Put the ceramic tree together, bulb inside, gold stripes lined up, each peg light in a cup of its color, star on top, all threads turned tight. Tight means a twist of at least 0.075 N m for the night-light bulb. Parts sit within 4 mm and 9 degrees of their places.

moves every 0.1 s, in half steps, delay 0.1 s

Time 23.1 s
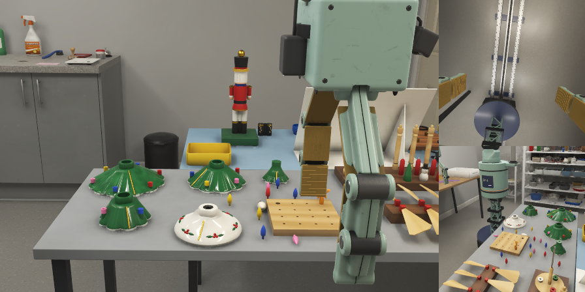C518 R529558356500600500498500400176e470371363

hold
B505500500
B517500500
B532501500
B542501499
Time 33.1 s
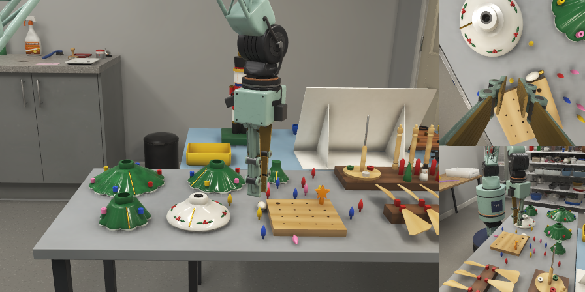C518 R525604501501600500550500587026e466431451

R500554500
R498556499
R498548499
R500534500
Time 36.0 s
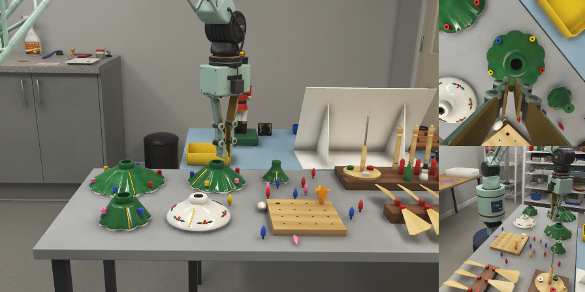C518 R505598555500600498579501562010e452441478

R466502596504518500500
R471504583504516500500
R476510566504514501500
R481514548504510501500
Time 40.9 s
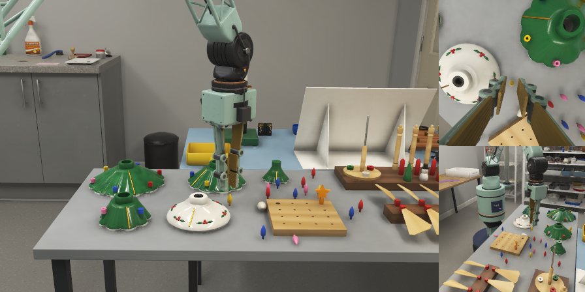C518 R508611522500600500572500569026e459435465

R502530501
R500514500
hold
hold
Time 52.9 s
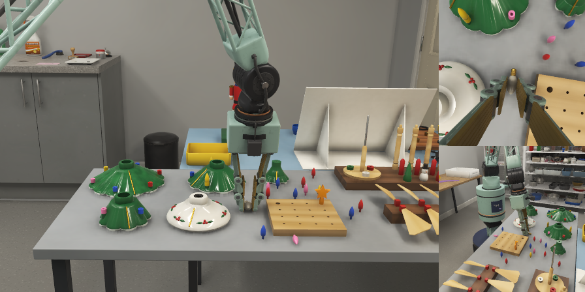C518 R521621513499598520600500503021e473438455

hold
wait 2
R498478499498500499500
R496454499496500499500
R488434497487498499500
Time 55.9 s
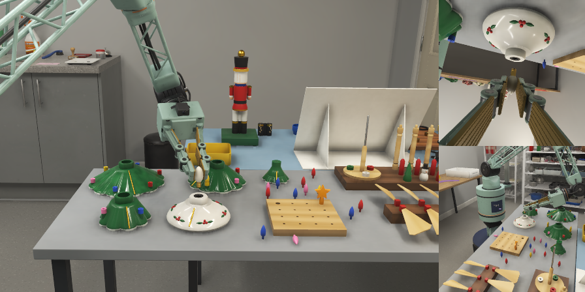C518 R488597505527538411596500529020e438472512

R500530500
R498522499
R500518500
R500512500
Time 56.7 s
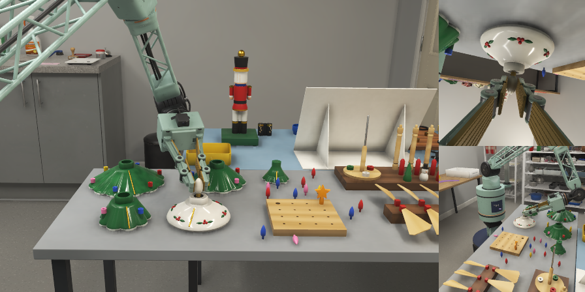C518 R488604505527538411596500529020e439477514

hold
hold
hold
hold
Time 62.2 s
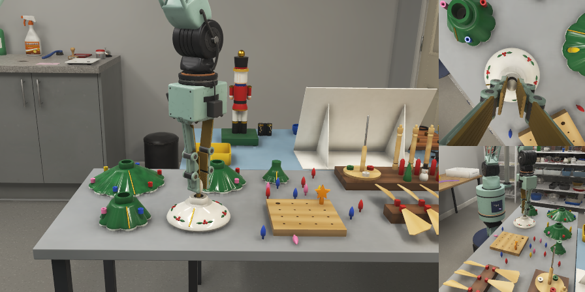C518 R489602502500600499570500572021e446420451

R500500500501576498500
R500500500500574500500
R500500500502574501500
R500500500503574499500
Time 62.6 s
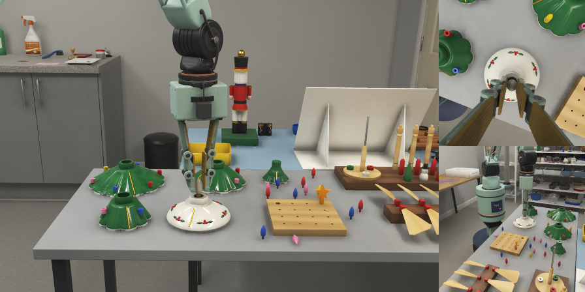C518 R489602502500600499598500521021e446420452

R500500500500574500500
R500500500500574500500
R500500500500574500500
R500500500500576500500
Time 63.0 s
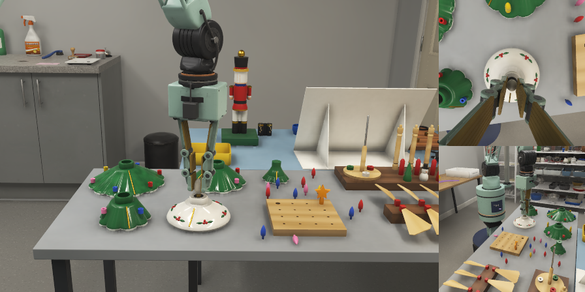C518 R489602502501600500593499464021e446420451

R500500500500576500500
R500500500500574500500
R500500500500574500500
R500500500500576500500
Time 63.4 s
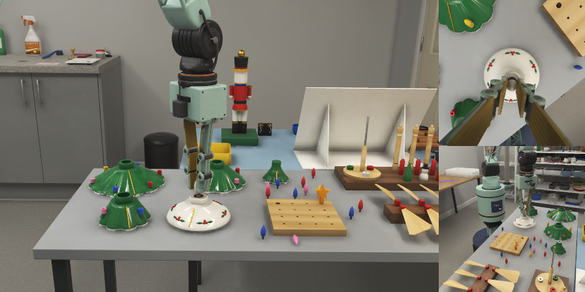C518 R489602502500600499557499418021e446420451

R500500500501574498500
R500500500500574500500
R500500500502574501500
R500500500502574501500
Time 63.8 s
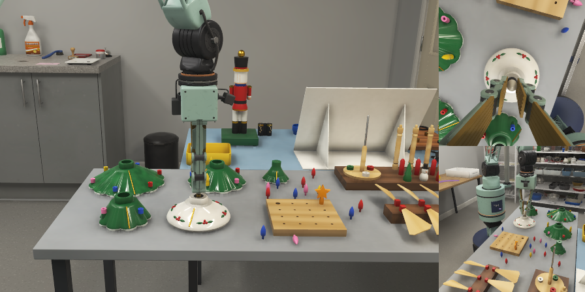C518 R489602502500600499502499400021e446420452

R500500500500574500500
R500500500500574500500
R500500500503576499500
R500500500500576500500
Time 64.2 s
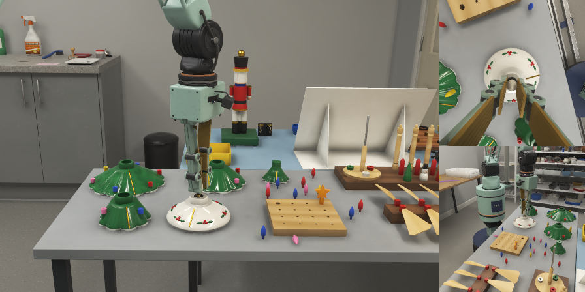C518 R489602502500600500447500415021e446420452

R500500500500574500500
R500500500501574498500
R500500500503576499500
R500500500500574500500
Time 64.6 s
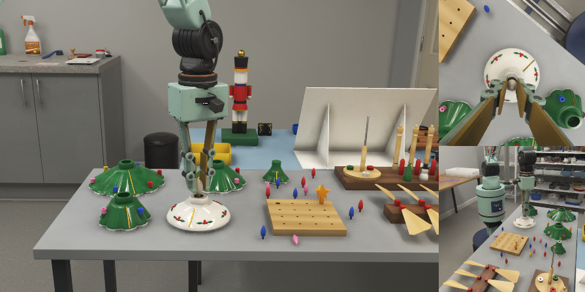C518 R489603502500600499409500459021e446420452

R500500500501574498500
R500500500500574500500
R500500500503574499500
R500500500501568498500
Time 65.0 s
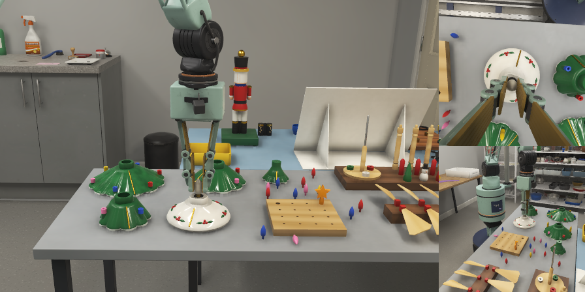C518 R489603502500600500401500515021e446420452

R500500500498542499500
R500500500500514500510
R500500500503502499508
hold
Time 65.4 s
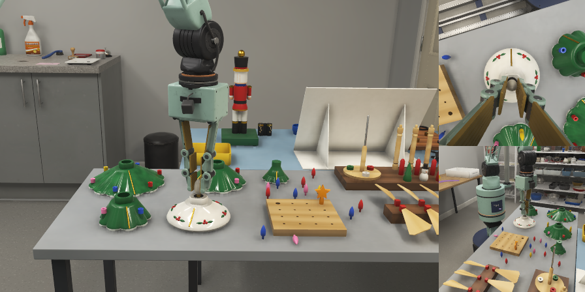C518 R489603502500600500409500541021e446420451

hold
hold
hold
R500500500499466502500
R500500500497434501500
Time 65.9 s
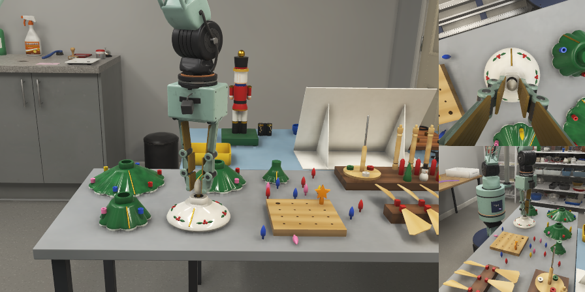C518 R489603502501600500409500541029e446420451

R500500500498424499500
R498500499500424500500
R500500500500424500500
R500500500500424500500
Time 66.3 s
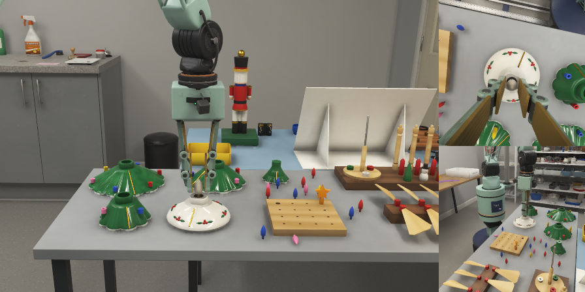C518 R489603502500600500401500487029e446420452

R500500500500426500500
R500500500500424500500
R500500500500424500500
R500500500500426500500
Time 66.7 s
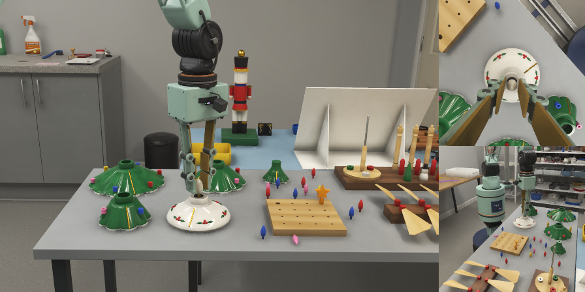C518 R489603502501600500425500434029e446420452

R500500500500426500500
R500500500499424502500
R500500500499424502500
R500500500500424500500
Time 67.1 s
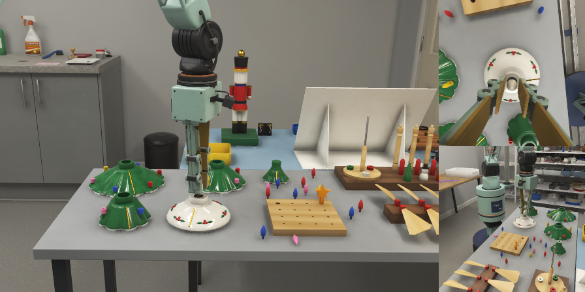C518 R489603502500600500474500403029e446420451

R500500500500426500500
R500500500500426500500
R500500500500424500500
R500498500500424500500
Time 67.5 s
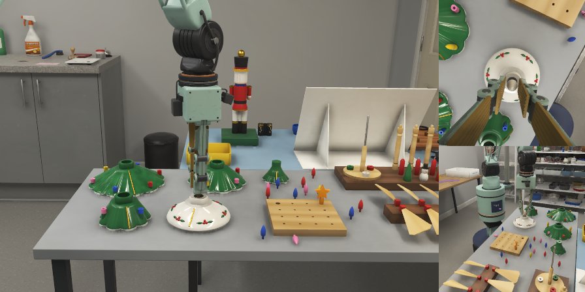C518 R489603502500600500532500405029e446420451

R500500500500424500500
R500500500500426500500
R500500500500426500500
R500500500500426500500
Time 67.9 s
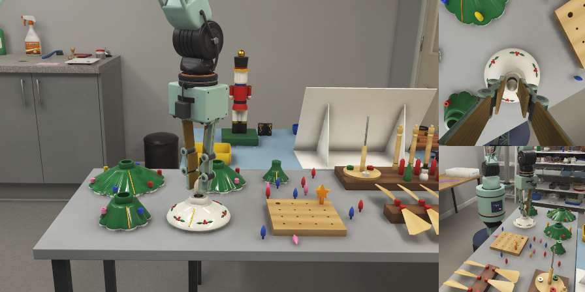C518 R489602502500600500580500440029e446420451

R500500500500426500500
R501500498500424500500
R500500500500424500500
R500500500500424500500
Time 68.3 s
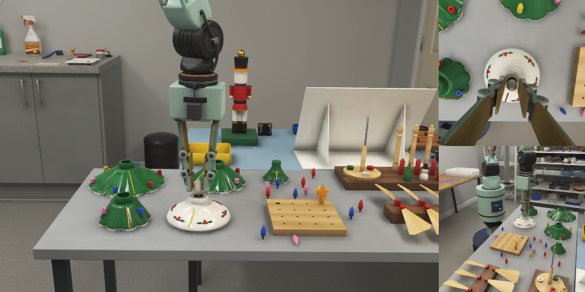C518 R489602502500600500600500494029e446420451

R500500500500424500500
R500500500500426500500
R500500500500426500500
R500500500500424500500
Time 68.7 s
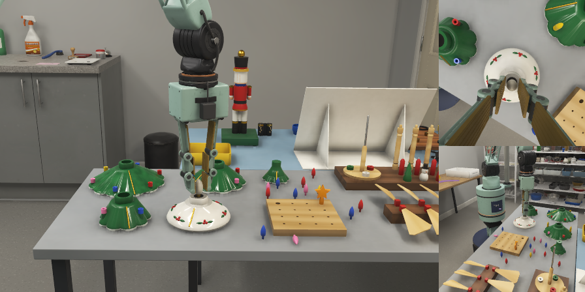C518 R489602502500600500586500550029e446420451

R500500500500424500500
R500500500500426500500
R500500500500424500500
R500500500500424500500
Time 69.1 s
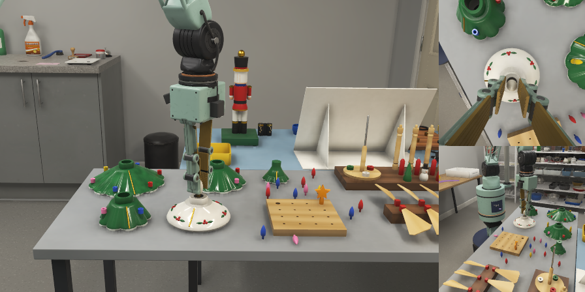C518 R489602502500600500544500590029e446420451

R500500500500426500500
R500500500500430500500
R500500500500458500500
R500500500500486500500
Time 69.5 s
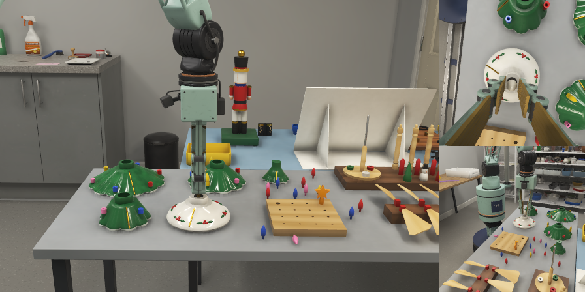C518 R489602502500600500487500599029e446420451

hold
hold
R500500500500502500488
hold
hold
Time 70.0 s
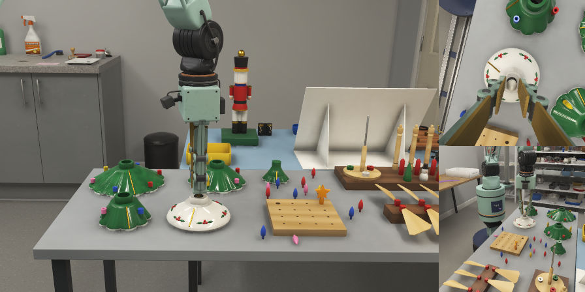C518 R489602502500600500481500598029e446420451

hold
R500500500500506500500
R500500500500532500500
R500500500500562500500
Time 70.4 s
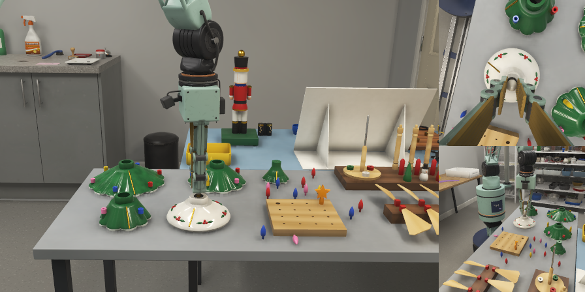C518 R489602502500600500483500599020e446420451

R500500500500574500500
R500500500500576500500
R500500500500574500500
R500500500500576500500
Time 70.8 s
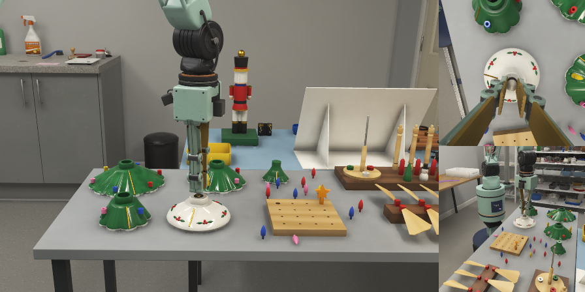C518 R489603502500600500535500594020e446420451

R500500500500576500500
R500500500500576500500
R500500500500574500500
R500500500500574500500
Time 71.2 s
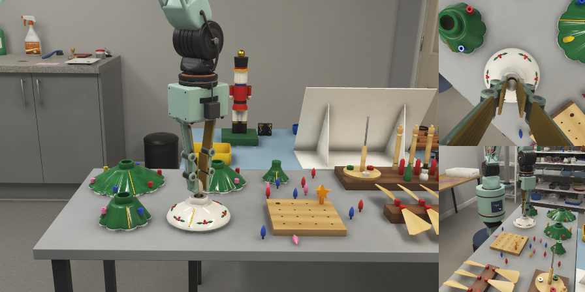C518 R489603502500600500582500558020e446420451

R500500500500576500500
R500500500500576500500
R500500500500576500500
R500500500500574500500
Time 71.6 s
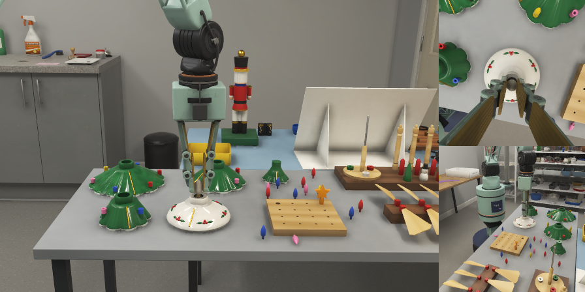C518 R489603502500600500600500503020e446420451

R500500500500574500500
R500500500500576500500
R500500500500576500500
R500500500500576500500
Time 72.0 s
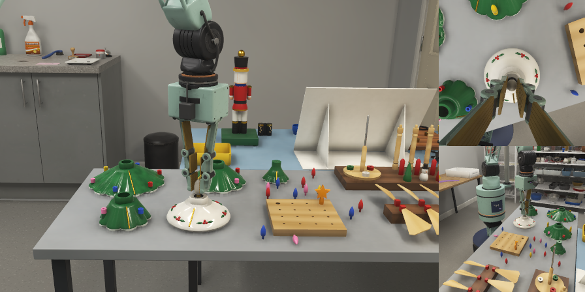C518 R489603502500600500585500447020e446420451

R500500500500576500500
R500500500500574500500
R500500500500576500500
R500500500500576500500
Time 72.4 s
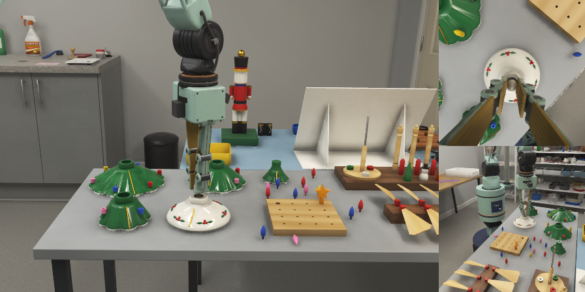C518 R489603502500600500541500409020e446420451

R500500500500574500500
R500500500500574500500
R500500500500576500500
R500500500500576500500
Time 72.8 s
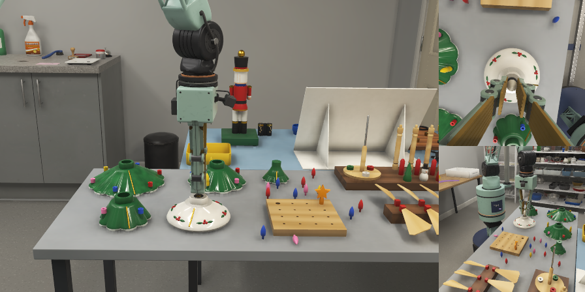C518 R489603502500600500483500401020e446420451

R500500500500576500500
R500500500500576500500
R500500500500576500500
R500500500500574500500
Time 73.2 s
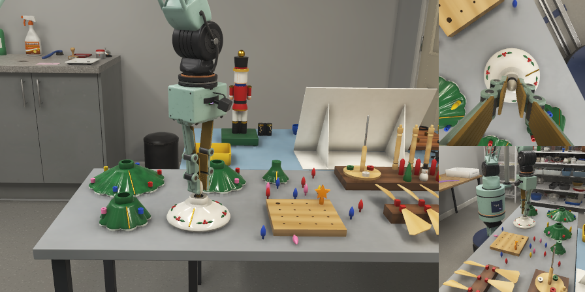C518 R489603502500600500431500428020e446420452

R500500500500574500500
R500500500500576500500
R500500500500576500500
R500500500500576500500
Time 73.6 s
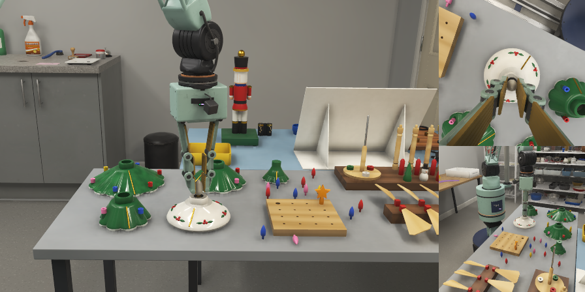C518 R489603502500600500402500479020e446420452

R500500500500576500500
R500500500500570500500
R500500500500542500500
R500500500501514498510
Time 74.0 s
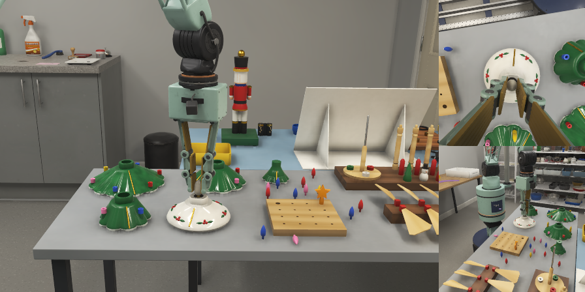C518 R489603502500600499406500535020e446421452

R500500500501502498508
hold
hold
hold
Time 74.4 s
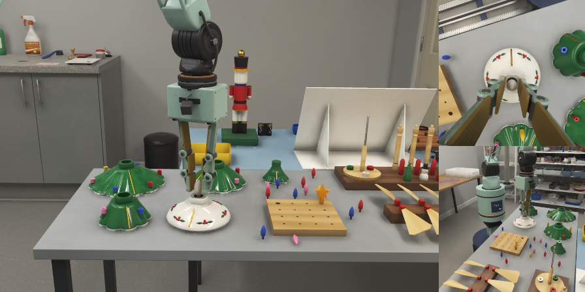C518 R489603502501600500409501541029e446420452

hold
R500500500499466502500
R500500500499434502500
R500500500500424500500
R500500500500424500500
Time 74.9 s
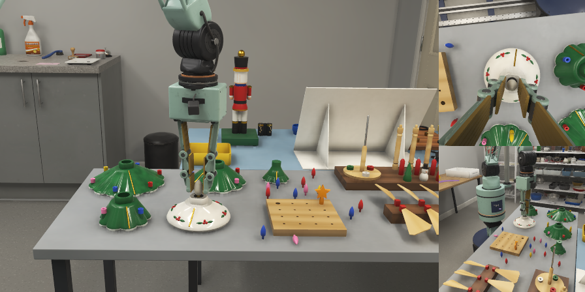C518 R489603502500600500401500517029e446421452

R500500500500424500500
R500500500500424500500
R498500499500424500500
R500500500500426500500
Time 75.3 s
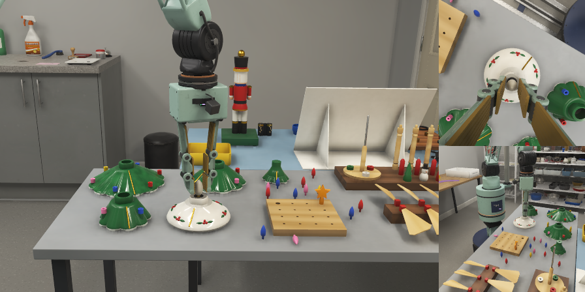C518 R489603502500600500409500459029e446420452

R500500500500426500500
R500500500500424500500
R500500500500424500500
R500500500500426500500
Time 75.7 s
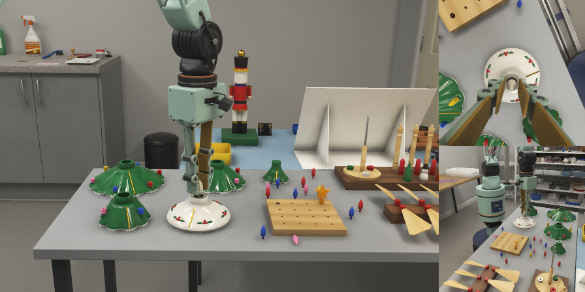C518 R489603502501600500447500415029e446420452

R500500500500426500500
R500500500500424500500
R500500500498424499500
R500500500498424499500
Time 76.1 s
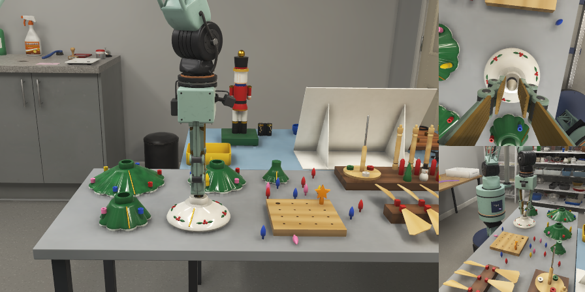C518 R489603502500600500504500400029e446420451

R500500500499424502500
R500500500499426502500
R500500500500426500500
R500500500500424500500
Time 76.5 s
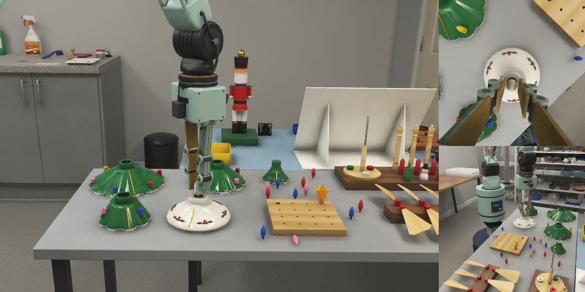C518 R489603502500600500559500419029e446421452

R500500500500424500500
R500500500500424500500
R500500500500424500500
R500500500500426500500
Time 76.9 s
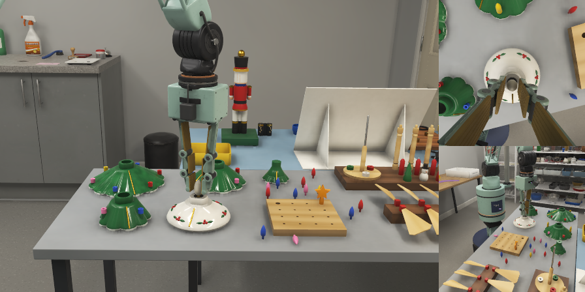C518 R489603502500600500594500465029e446420452

R500500500500426500500
R500500500500424500500
R500500500500424500500
R500500500500424500500
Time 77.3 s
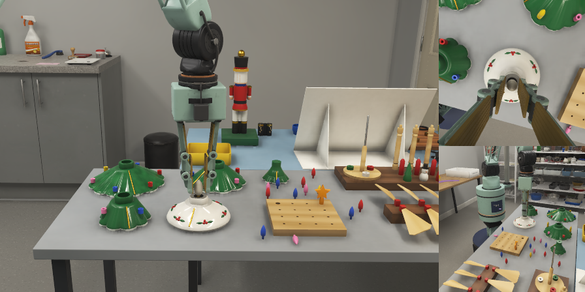C518 R489603502500600500597500523029e446420452

R500500500500424500500
R500500500500426500500
R500500500500426500500
R500500500500424500500
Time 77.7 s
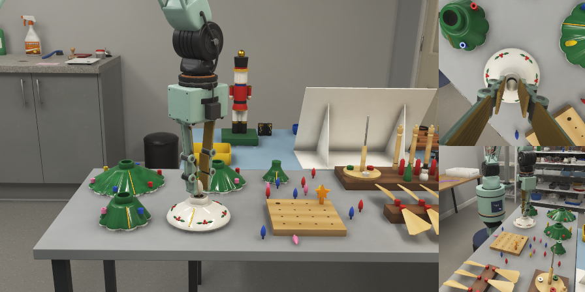C518 R489603502500600500568500574029e446420452

R500500500500424500500
R500500500500424500500
R500500500500426500500
R500500500500432500500
